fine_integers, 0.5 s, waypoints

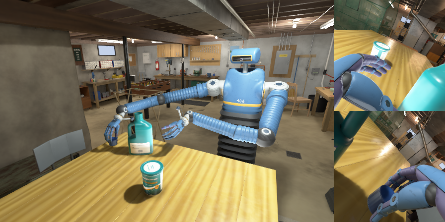R 808 -724 1040, 31 7 -95, 93 20 31, 61, tips 14 6 144, 23 82 143, 6 83 143, -10 76 137. L 670 -393 1117, 57 -73 -37, -80 -60 -5, 116, tips 15 27 139, 23 -111 142, 6 -111 142, -10 -111 138. Camera 1552 155 1589, -82 -48 -30, -50 87 -3
80850,-72436,104018,18342,22701,3661,6107,1450,642,14422,2318,8179,14271,555,8319,14279,-1029,7594,13746,67026,-39305,111729,20106,-10574,14079,11620,1510,2672,13876,2342,-11052,14187,583,-11092,14234,-1018,-11109,13769

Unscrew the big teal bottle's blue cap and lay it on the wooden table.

80997,-73100,101589,18850,22229,3579,4559,1650,2243,14622,2201,6761,14031,604,7512,14032,-964,7541,13727,66243,-37873,112766,20124,-10590,14051,11620,1536,2573,13939,2339,-11056,14183,578,-11031,14236,-1014,-11079,13763
